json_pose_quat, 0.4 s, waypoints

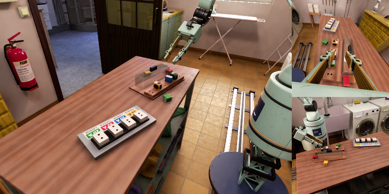R 648 -34 990, 25 73 -63, 96 -28 5, 48. Base. Camera 346 917 1365, 36 -75 -56, -89 -46 3
{"arm": {"position": [0.648, -0.034, 0.990], "rotation": [0.240, -0.717, -0.549, -0.356], "gripper": 0.048}, "base": [0.000, 0.000, 0.000]}

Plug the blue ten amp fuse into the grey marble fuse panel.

{"arm": {"position": [0.624, -0.004, 0.950], "rotation": [0.283, -0.670, -0.611, -0.312]}}
